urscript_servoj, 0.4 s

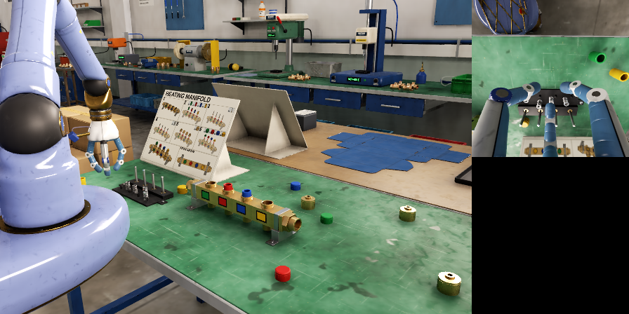R joints -59 39 -16 104 15 40 -24, 374 341 112, 0 0 -100, 50 86 0, 38, tips 0 -27 146, 23 13 146, -24 13 146. Torso joints 588. Base. Camera -203 -758 506, 68 67 -30, 69 -72 -3
servoj([-1.0367, 0.6735, -0.2717, 1.8126, 0.2631, 0.6951, -0.4244])
rq_move(188)
set_thumb([0.000, -0.027, 0.146])
set_index([0.023, 0.013, 0.146])
set_middle([-0.024, 0.013, 0.146])
set_torso([0.588])
set_base([0.000, 0.000, 0.0000])

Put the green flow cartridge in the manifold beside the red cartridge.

servoj([-1.1809, 0.7854, -0.2588, 1.6403, 0.2728, 0.7511, -0.2494])
rq_move(187)
set_thumb([0.000, -0.026, 0.146])
set_base([0.000, 0.000, 0.0002])
